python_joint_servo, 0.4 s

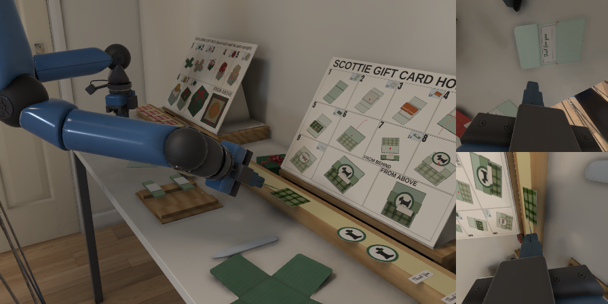R joints 58 3 80 56 -60 13, 465 -531 82, 84 0 -54, -54 1 -84, 0. L joints -27 16 80 0 -96 -34, 485 7 67, 0 1 -100, -88 -48 0, 0. Torso joints 812. Base. Camera -162 -1059 452, 67 65 -35, 70 -72 -1
right.servo_j([1.012, 0.057, 1.404, 0.971, -1.042, 0.232])
right.gripper.move(0.000)
left.servo_j([-0.477, 0.278, 1.389, -0.003, -1.670, -0.592])
left.gripper.move(0.000)
torso.move(0.812)
base.move(0.000, 0.000, 0.000)

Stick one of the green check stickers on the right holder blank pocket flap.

right.servo_j([0.870, -0.110, 1.574, 1.002, -1.124, 0.168])
left.servo_j([-0.635, 0.437, 1.156, 0.003, -1.592, -0.132])
